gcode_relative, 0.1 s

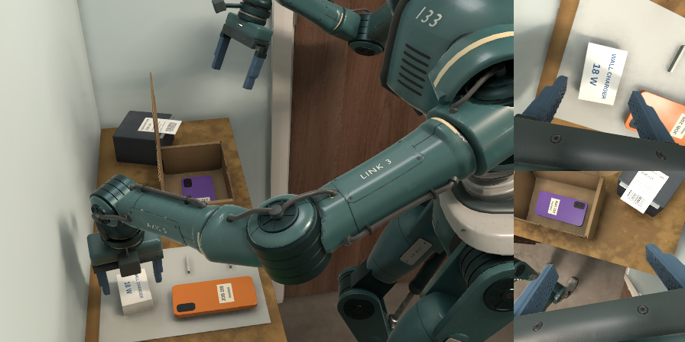R 437 -306 975, 33 28 -90, 65 -76 0, 110. L 573 175 821, 6 -17 -98, -93 -36 1, 77. Base. Camera 322 872 1571, 4 -81 -59, -100 -5 0

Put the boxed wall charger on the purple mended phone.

T2 G91 G1 X1.3 Y-5.5 Z-4.0
